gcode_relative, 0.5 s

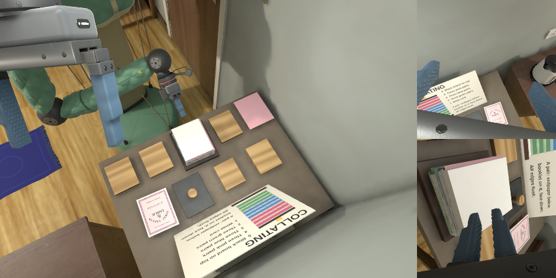R 524 44 947, 75 -14 -65, 64 -12 76, 14. L 761 -241 1590, 62 -38 -69, -67 -71 -21, 110. Base. Camera 946 -195 1859, -28 25 -93, 64 77 2

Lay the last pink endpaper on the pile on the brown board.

T1 G91 G1 X12.2 Y59.4 Z2.4 A0.0 B-0.1 C-0.5 S20.4
T2 G91 G1 X-0.6 Y-1.4 Z0.1
